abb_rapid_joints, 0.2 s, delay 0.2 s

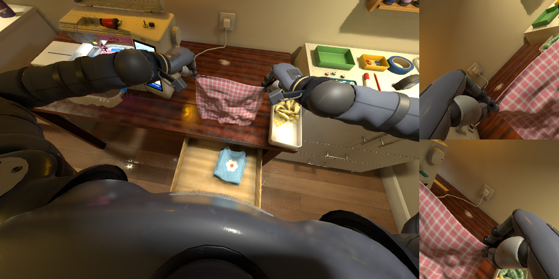R joints 83 57 -92 135 26 -59 80, 500 -106 435, 33 21 -92, 88 27 39, 0, tips 14 44 124, 22 51 126, 4 48 125, -12 47 121, -28 49 109. L joints 68 63 -73 136 32 -58 61, 499 144 444, 36 -15 -92, -85 36 -39, 0, tips 12 -56 121, 22 -48 125, 2 -48 126, -12 -47 122, -28 -49 110. Torso joints 658. Base. Camera 109 11 802, 41 8 -91, 19 -98 0
T_ROB_R: MoveAbsJ [83.2,56.7,-91.9,135.0,25.8,-59.3,80.2], vmax, fine, tool0;
T_ROB_R: g_MoveTo 0.0;
T_ROB_R: Set_thumb [14.0,44.5,123.9];
T_ROB_R: Set_index [21.8,51.1,125.9];
T_ROB_R: Set_middle [4.0,48.1,125.2];
T_ROB_R: Set_ring [-12.2,46.7,121.3];
T_ROB_R: Set_little [-27.5,48.9,109.1];
T_ROB_L: MoveAbsJ [68.1,62.8,-72.5,135.8,32.4,-58.4,60.8], vmax, fine, tool0;
T_ROB_L: g_MoveTo 0.0;
T_ROB_L: Set_thumb [12.3,-56.2,120.8];
T_ROB_L: Set_index [21.5,-47.7,124.8];
T_ROB_L: Set_middle [2.0,-47.7,126.1];
T_ROB_L: Set_ring [-12.1,-47.0,121.7];
T_ROB_L: Set_little [-28.0,-48.6,109.5];
Set_torso [658.3];
Set_base [0.0,0.0,0.0];

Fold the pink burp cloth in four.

T_ROB_R: MoveAbsJ [79.4,53.7,-93.7,124.9,17.6,-51.3,81.2], vmax, fine, tool0;
T_ROB_R: Set_thumb [19.8,80.5,102.7];
T_ROB_R: Set_index [18.3,27.3,113.7];
T_ROB_R: Set_middle [5.0,38.0,119.8];
T_ROB_R: Set_little [-27.6,49.2,109.1];
T_ROB_L: MoveAbsJ [63.9,59.1,-73.9,125.7,25.2,-49.8,60.2], vmax, fine, tool0;
T_ROB_L: Set_thumb [19.5,-82.1,105.1];
T_ROB_L: Set_index [18.6,-27.3,113.4];
T_ROB_L: Set_middle [4.9,-36.0,118.5];
T_ROB_L: Set_ring [-12.2,-47.2,121.8];
T_ROB_L: Set_little [-27.9,-48.6,109.5];
Set_base [0.2,0.0,0.0];
